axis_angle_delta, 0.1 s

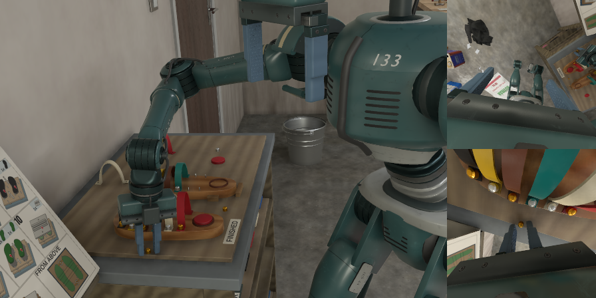R 466 -240 27, 10 -2 -100, -98 17 -10, 22. L 390 146 444, 0 0 -100, 0 -100 0, 110. Base. Camera 745 638 605, -44 -81 -38, -86 50 -7

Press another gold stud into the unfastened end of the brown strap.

right position: 0.0 0.0 0.0; gripper: 0.0
left position: 0.0 0.0 0.0
base: 0.0 0.0 0.0
